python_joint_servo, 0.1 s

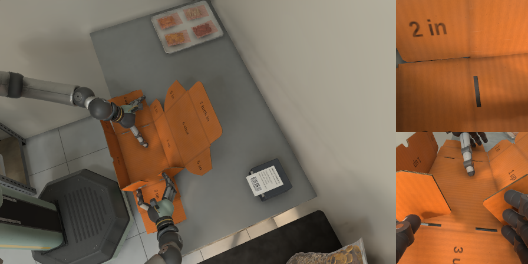R joints 32 49 -56 78 -51 39 94, 485 -146 809, 3 94 -34, 98 3 18, 95, tips 0 -58 145, 23 55 146, 0 54 146, -23 54 147. L joints 8 26 -33 107 -23 -69 142, 539 131 766, 54 -5 -84, -19 -98 -6, 126, tips 0 103 124, 23 -102 129, 0 -102 129, -23 -103 128. Torso joints 748. Base. Camera 546 -430 1929, 14 35 -93, 92 -39 0
right.servo_j([0.562, 0.860, -0.971, 1.363, -0.888, 0.676, 1.641])
right.gripper.move(0.095)
right.move_thumb(0.000, -0.058, 0.145)
right.move_index(0.023, 0.055, 0.146)
right.move_middle(0.000, 0.054, 0.146)
right.move_ring(-0.023, 0.054, 0.147)
left.servo_j([0.138, 0.451, -0.581, 1.872, -0.404, -1.200, 2.470])
left.gripper.move(0.126)
left.move_thumb(0.000, 0.103, 0.124)
left.move_index(0.023, -0.102, 0.129)
left.move_middle(0.000, -0.102, 0.129)
left.move_ring(-0.023, -0.103, 0.128)
torso.move(0.748)
base.move(0.000, 0.000, 0.000)

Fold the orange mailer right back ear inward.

right.servo_j([0.564, 0.894, -0.927, 1.377, -0.922, 0.749, 1.683])
right.gripper.move(0.079)
right.move_thumb(0.000, -0.051, 0.146)
right.move_index(0.023, 0.051, 0.147)
right.move_middle(0.000, 0.050, 0.147)
right.move_ring(-0.023, 0.050, 0.147)
left.servo_j([0.178, 0.505, -0.699, 1.836, -0.313, -1.166, 2.444])
left.move_thumb(0.000, 0.087, 0.135)
left.move_ring(-0.023, -0.088, 0.138)
torso.move(0.746)
